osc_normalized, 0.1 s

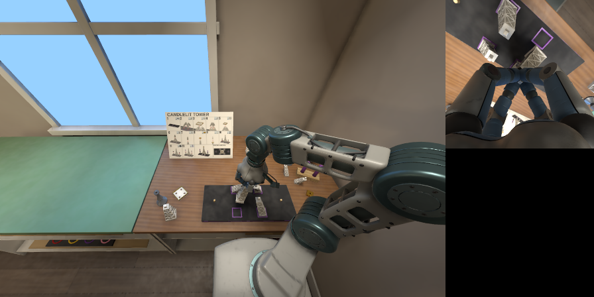R 360 56 203, 6 2 -100, 13 99 3, 1, tips 0 -9 156, 10 0 156, 0 11 157, -11 0 157. Base. Head 0 45. Camera 21 163 754, 71 0 -71, 0 -100 0

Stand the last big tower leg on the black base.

[-0.041, 0.018, -0.093, 0.001, 0.009, 0.051, 1.00, 0.000, 0.000, 0.000, 0.000, 0.000, 0.000, 0.000, 0.000, 0.000, 0.000, 0.000, 0.000, 0.000, 0.000, 0.000, 0.000, 0.000]
